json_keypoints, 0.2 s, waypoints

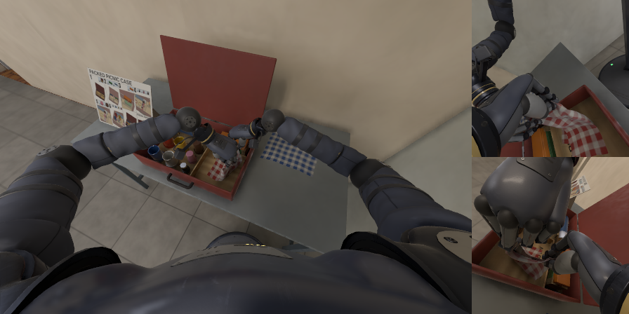R 501 -23 178, -7 11 -99, 51 86 6, 0, tips 14 40 125, 25 48 125, 6 50 126, -10 43 56, -22 42 51. L 418 10 204, 7 -11 -99, 45 89 -6, 0, tips 14 -41 124, 25 -48 125, 6 -43 123, -10 -43 56, -22 -42 51. Base. Head -3 58. Camera 119 -4 727, 53 -3 -85, -5 -100 0
{"right": {"points": [509.4, -35.4, 297.5, 496.3, -31.3, 177.9, 506.4, -14.0, 179.0], "thumb": [14.1, 39.9, 124.8], "index": [25.1, 48.4, 125.2], "middle": [6.0, 49.7, 126.3], "ring": [-10.4, 42.8, 56.1], "little": [-21.9, 41.6, 51.0]}, "left": {"points": [409.3, 22.8, 322.9, 422.2, 19.1, 203.3, 413.3, 1.2, 204.5], "thumb": [14.3, -41.4, 123.5], "index": [24.7, -48.2, 125.1], "middle": [5.7, -42.6, 123.0], "ring": [-10.0, -42.7, 55.7], "little": [-21.8, -41.6, 50.7]}, "base": [0.0, 0.0, 0.000], "head": [-0.053, 1.013]}

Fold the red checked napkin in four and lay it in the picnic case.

{"right": {"points": [512.8, -30.4, 305.3, 499.8, -25.3, 185.7, 509.9, -8.1, 187.0], "thumb": [19.6, 76.8, 104.9], "index": [18.1, 31.4, 116.8], "middle": [4.1, 30.4, 114.1], "ring": [-10.1, 42.4, 56.3], "little": [-21.2, 40.8, 51.6]}, "left": {"points": [412.9, 29.7, 331.8, 425.8, 26.1, 212.1, 416.7, 7.9, 213.4], "thumb": [19.4, -73.3, 106.4], "index": [18.0, -31.6, 116.4], "middle": [3.8, -31.3, 115.3], "ring": [-10.5, -42.2, 56.1], "little": [-21.3, -41.4, 51.3]}, "head": [-0.053, 1.011]}
